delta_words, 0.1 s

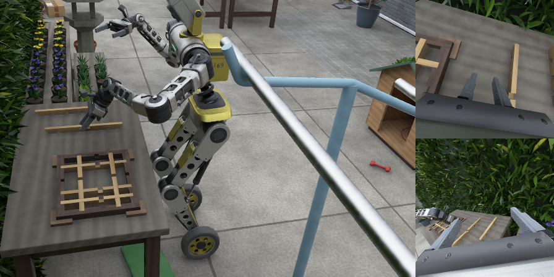R -426 746 2037, -60 7 -80, -79 6 61, 110. L -435 965 1545, -57 81 -15, -27 0 96, 34. Base. Camera 1047, 4 54 84, 100 -8 0

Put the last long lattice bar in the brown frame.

R right 0 tipaway 0 L left 19 away 58 tipaway 0 B500500500
